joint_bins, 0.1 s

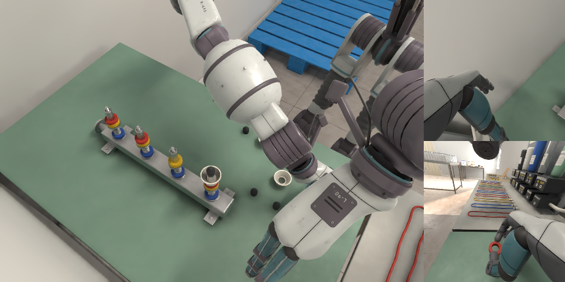R joints 90 17 -106 96 105 -38 -14, 456 218 49, -41 3 -91, 7 100 0, 15, tips 25 33 134, 26 81 136, 9 54 81. L joints 66 43 -34 112 43 -95 39, 730 243 323, 0 0 -100, -100 0 0, 119, tips 21 13 152, 30 -130 154, 6 -130 154. Torso joints 523. Base. Camera 900 271 794, -35 -43 -83, -77 64 -2

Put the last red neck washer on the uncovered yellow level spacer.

133 135 128 132 130 130 132 0 128 128 128 128 128 128 128 128 128 128 128 128 128 128 128 128 255 128 128 128 128 128 128 128 128 128 128 128 128 128
